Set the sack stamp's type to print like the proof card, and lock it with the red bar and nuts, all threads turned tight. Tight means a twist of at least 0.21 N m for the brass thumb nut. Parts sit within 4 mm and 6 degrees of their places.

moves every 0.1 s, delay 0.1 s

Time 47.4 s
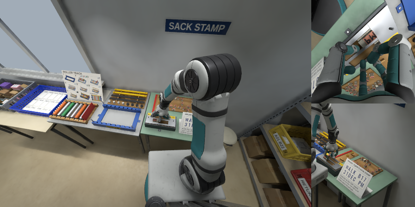C552 R512683361490599503523499597030t500471647i526491609m512516646r488516646l474492608e534539300

R553493533501490498500
R554495534501483498500
R554498534502476497500
R554502534502472497500
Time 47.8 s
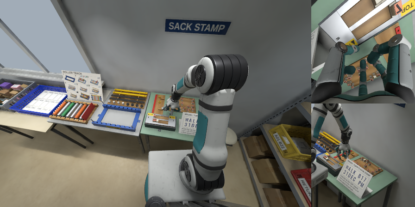C552 R534681376491600502504498600030t500471647i526491609m512516646r488516646l474492608e542541306

R553506534502470496500
R553509534502469496500
R553512533501469497500
R552513533501470497500
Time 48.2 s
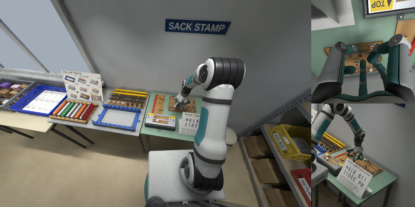C552 R557684391495600502460496592030t500471647i526491609m512516646r488516646l474492608e551548316

R552515533501470497500
R551516533501469497500
R550517532501471497500
R547517530501474497500
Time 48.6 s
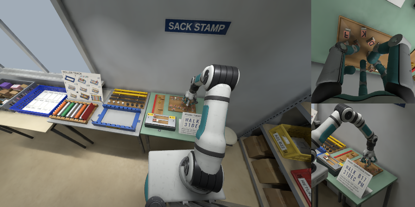C552 R579691405497600500424498565030t500471647i526491609m512516646r488516646l474492608e561561327

R539515525501481498500
R528511518501488498500
R514505509
R504501502500498499500
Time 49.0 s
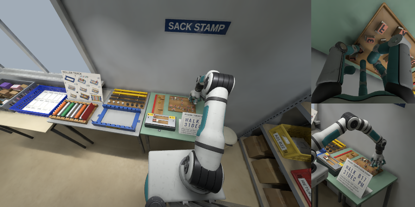C552 R593696414500600500411500545030t500471647i526491609m512516646r488516646l474492608e568575334

hold
R499499499
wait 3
R499499500
hold
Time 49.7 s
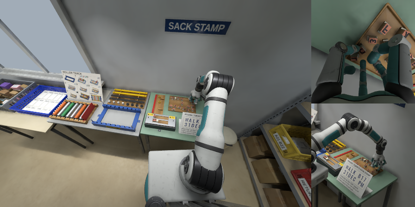C552 R594697415500600500410500543030t500471647i526491609m512516646r488516646l474492608e569576335

hold
hold
R500506499
R500513500
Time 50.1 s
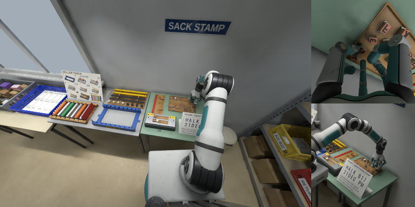C552 R594697416500600500410500543030t500471647i526491609m512516646r488516646l474492608e569577335

R500514500
R500510500501501500500
R499505499
hold
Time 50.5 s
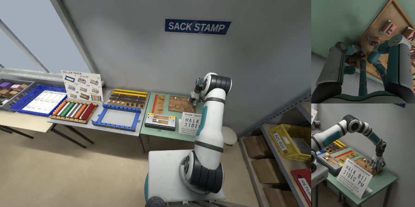C552 R594703416500600500410500544030t500471647i526491609m512516646r488516646l474492608e569580337

hold
hold
Rt500506500m495493500r505493500
hold
hold
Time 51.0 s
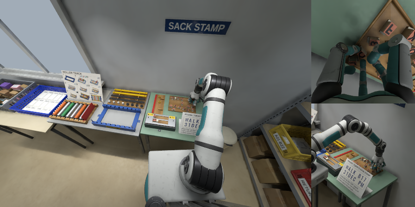C552 R594703416500600500410500544023t500475647i526491609m510514647r490514647l474492608e569580337

Rt500502500
Rt500504499m497496499r503497499
Rt500506498m496495498r505495498
Rt500507498m495495497r506494497
Rt500508497m495494496r506494496
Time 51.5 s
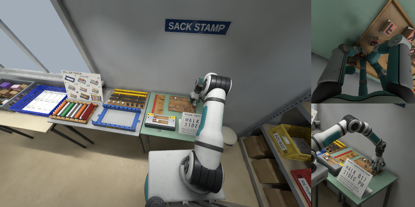C552 R594703416500600500410500544018t500476647i526491609m508511648r492511648l474492608e569580337

Rt500509496m495494495r506493495
Rt500509495r505493494
hold
hold
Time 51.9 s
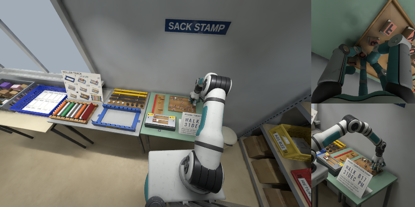C552 R594703416500600500410500544016t500477647i526491609m507510647r493511647l474492608e569580337

R494486495
R486473489
R474463481500501500500
R463462473499504500500
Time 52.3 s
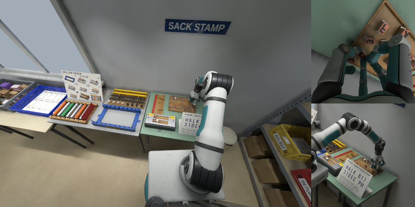C552 R591698414500600501410500544016t500477647i526491609m507510647r493511646l474492608e567574334

R456462469499510500500
R453466467498517501500
R451471466497523501500
R449476465496527500500
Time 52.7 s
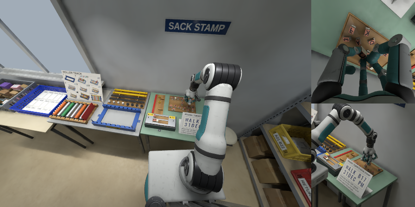C552 R576684403501600500416501553016t500477647i526491609m507510647r493511646l474492608e558556323

R448483463496528500500
R447489462496529500500
R446494462496529500500
R445498462496529499500
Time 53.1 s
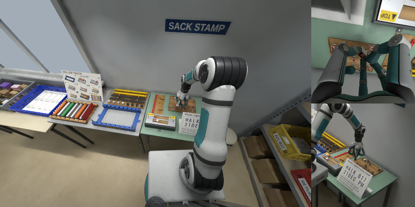C552 R552675386500600495447504585016t500477647i526491609m507510647r493511646l474492608e548545312

R446502462495529499500
R446505462496528499500
R447508463496527498500
R450510464496525498500
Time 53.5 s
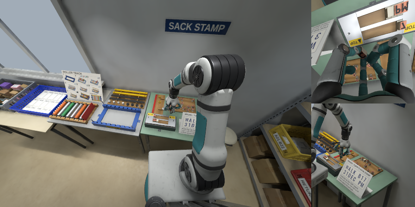C552 R528675370499599490486510599016t500477647i526491609m507510647r493511646l474492608e539541305

R459509470497519499500
R470507478499512500500
R484504488
hold
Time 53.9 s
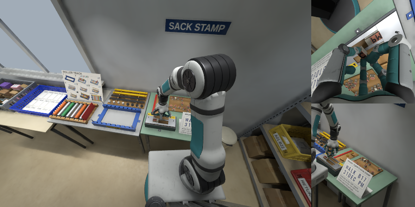C552 R511679358499599487515513598016t500477647i526491609m507510647r493511646l474492608e532540302

hold
hold
R501499499499500500500
hold
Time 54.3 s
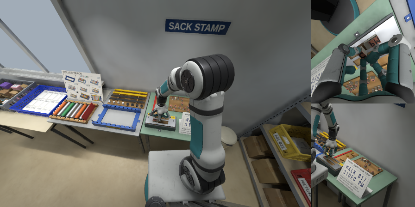C552 R509680357498599487516514598016t500477647i526491609m507510647r493511646l474492608e532540302

R500502500499502500500
R500508500497505500500
R500512500496506500500
R500512501
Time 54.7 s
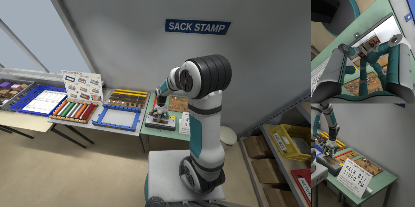C552 R509680357498599485518515597016t500477647i526491609m507510647r493511646l474492608e531542305

R500509500
R500506499
R500503499501500500500
R500501500
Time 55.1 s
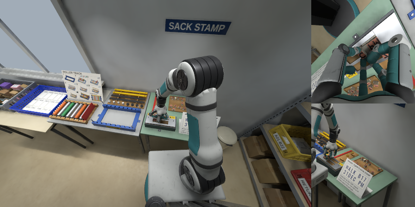C552 R509685357498598482522518596016t500477647i526491609m507510647r493511646l474492608e530544308

R501501500503500500500
R501502499506500499500
R500502496508500499500
R499502496509500499500
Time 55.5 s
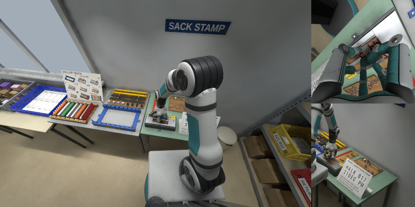C552 R509687357498599485522515596016t500477647i526491609m507510647r493511646l474492608e530544307

R500501496507500499500
hold
R500500499501500500500
hold
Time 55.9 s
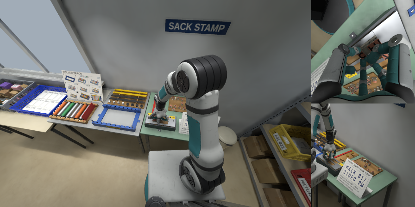C552 R508687357500600496522504597016t500477647i526491609m507510647r493511646l474492608e529542304

hold
Rt500494500m505506500r495506500
Rt500491500m505507500r495507500
Rt500489499m505507500r495507500
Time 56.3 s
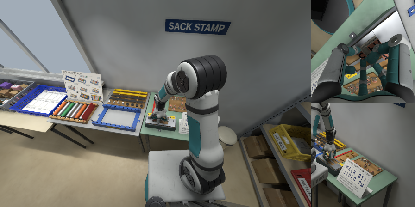C552 R508688357500600496522504598018t500476646i526491609m507511646r492512646l474492608e529542304

Rt500496500
Rt500503500m501501500r499501500
Rt500506501r500499501
hold
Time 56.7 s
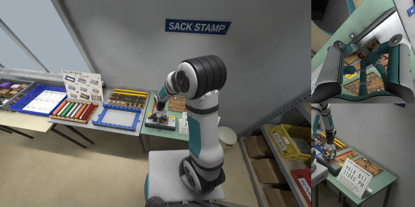C552 R508688357500600496522504597033t500470646i526491609m512517646r487518646l474492608e529542304

Rr501499500
Rt500501500
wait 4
R502499499
hold
R502499499
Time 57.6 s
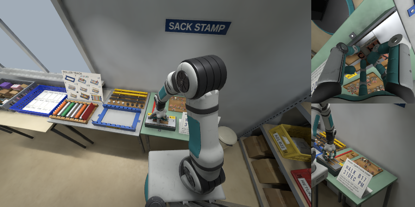C552 R508688356500600496522504597029t500473647i526491609m512517646r488517647l474492608e529542304

hold
hold
R501496499
R501493499
R501489499
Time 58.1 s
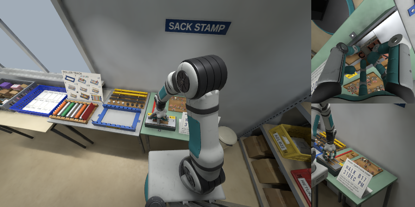C552 R509687356500600496522504597029t500473647i526491609m512517646r488517647l474492608e530541304

R502488500
R508489508
R516492517
R526499530500499500500
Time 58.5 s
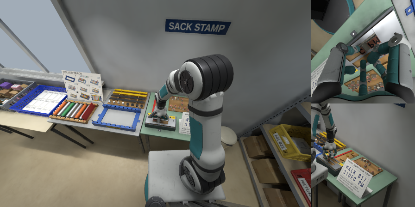C552 R510683358500600496522504597029t500473647i526491609m512517646r488517647l474492608e531540302

R535505541501498500500
R540510546501496500500
R541513546501494500500
R540515546502493499500
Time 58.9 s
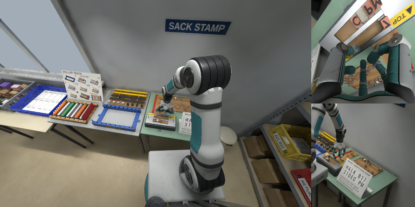C552 R523685374499600496519504598029t500473647i526491609m512517646r488517647l474492608e536545311

R540516546503493499500
R539517545503492500500
R538517543502493500500
R531514535502495499500
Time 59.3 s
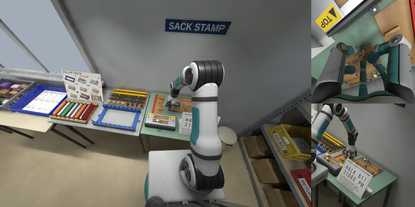C552 R538691392500600498510502599029t500473647i526491609m512517646r488517647l474492608e543556324

R523510525502497499500
R511505513501498500500
R504501504
hold
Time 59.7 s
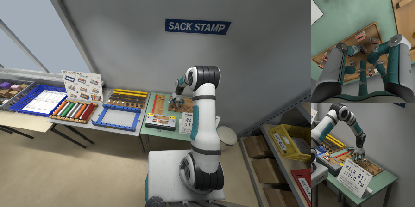C552 R550697406500600499503501600029t500473647i526491609m512517646r488517647l474492608e548565331

hold
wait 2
R500499499
hold
R500499499
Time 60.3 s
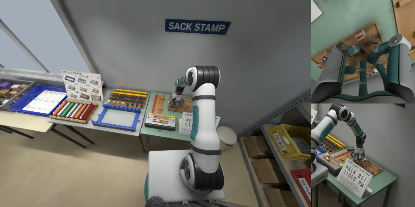C552 R550697406500600500503500600029t500473647i526491609m512517646r488517647l474492608e548565331

R500499499
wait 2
R501506499
R501513499
R500514499
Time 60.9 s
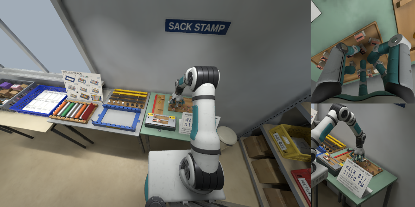C552 R549698406500600500503500600029t500473647i526491609m512517646r488517647l474492608e548565332

R500510500
R500505499
R501501499
R501499499
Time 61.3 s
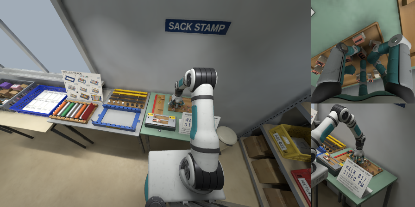C552 R549703406500600500503500600029t500473647i526491609m512517646r488517647l474492608e548568334

hold
Rt500504500m495493500r505493500
hold
Rm496494500
Rt500502500
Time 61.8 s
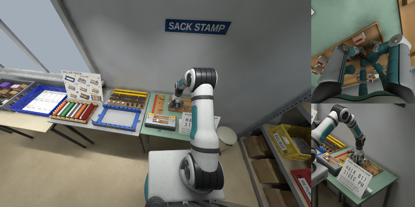C552 R549703406500600500503500600020t500476647i526491609m508512647r492512647l474492608e548568334

Rt500503499m498496500r503496498
Rt500505498m498495499r503494498
Rt500506497m497494498r504493497
Rt500508496m497493497r504492496
Rt500509495m497494496r504492495
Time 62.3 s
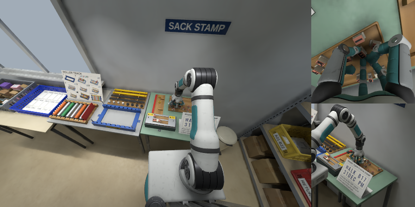C552 R549703406500600500503500600017t500476647i526491609m507510648r493510648l474492608e548568334

Rt500511494m498495496
hold
hold
R498485496
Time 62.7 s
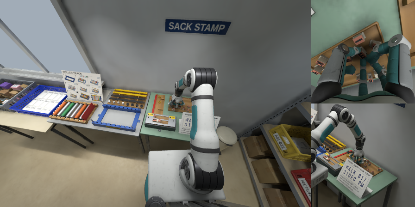C552 R549703406500600500503500600016t500477646i526491609m508510647r493510647l474492608e548568334

R494470491
R485462478
R476463464498501500500
R468470454497503500500
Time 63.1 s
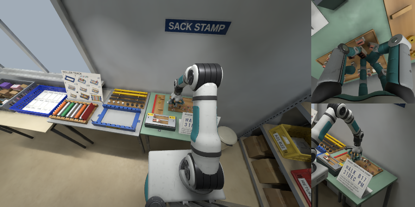C552 R545691399500600500503500600016t500477646i526491609m508510647r493510647l474492608e546560327

R464479450495505501500
R463485448494505501500
R463488448494505501500
R463491447494505501500
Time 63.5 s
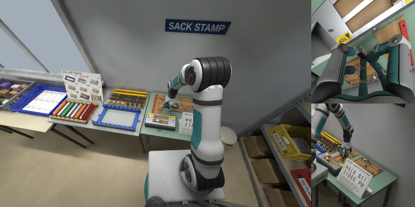C552 R529682378500600493509507599016t500477646i526491609m508510647r493510647l474492608e540547314

R465493449494505501500
R471495458496504501500
R479497469497503501500
R489499484
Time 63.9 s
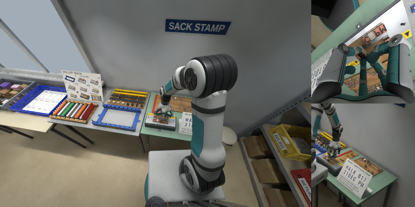C552 R515680359498599488515513598016t500477646i526491609m508510647r493510647l474492608e535540304

R497499495499500500500
hold
hold
R500505498501501499500
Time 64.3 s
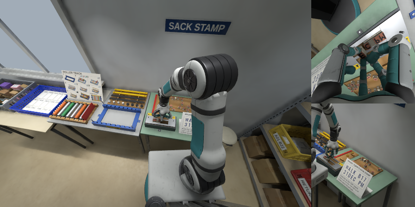C552 R513680356499599486516514598016t500477646i526491609m508510647r493510647l474492608e533540302

R499511498502502498500
R499512499
R500510499501501499500
R500507499
